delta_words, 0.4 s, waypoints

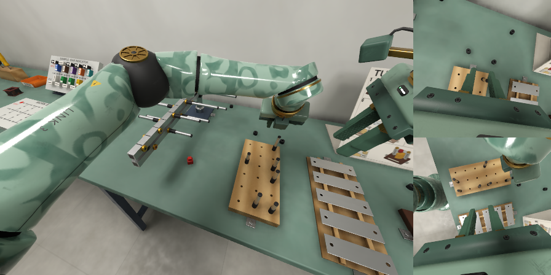R 255 195 197, -16 96 22, 33 -15 93, 28. L 224 305 388, 23 85 48, 94 -7 -33, 28. Base. Head 17 43. Camera 431, 0 68 73, 100 0 0

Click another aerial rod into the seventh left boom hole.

R right 74 up 17 tipnear 7 cw 3 tipright 7 L right 20 down 52 near 13 tipaway 4 tipleft 3 B500500500
